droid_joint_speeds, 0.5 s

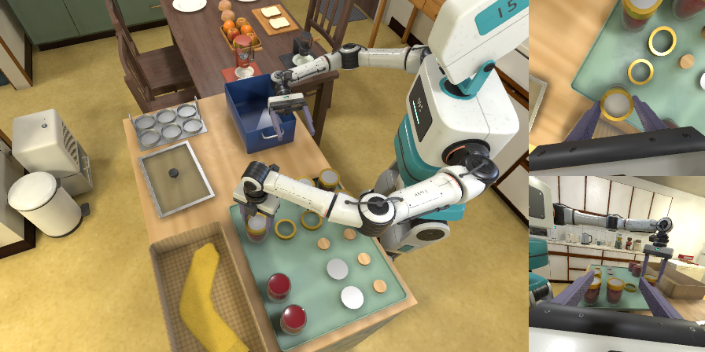R joints 68 30 -74 60 -22 78 -95, 505 -11 183, -29 95 -8, 96 29 0, 104. L joints 92 31 -91 52 -89 91 -92, 613 299 98, 0 0 -100, -93 38 0, 73. Torso joints 388. Base. Camera 553 795 1068, 4 -57 -82, -100 -8 0

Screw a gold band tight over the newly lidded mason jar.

[0.00, 0.00, 0.00, 0.00, 0.00, 0.00, 0.00, 0.18, 0.00, 0.00, 0.01, 0.00, -0.01, 0.01, -0.64, 0.48, 0.000, 0.000, 0.000, 0.000]
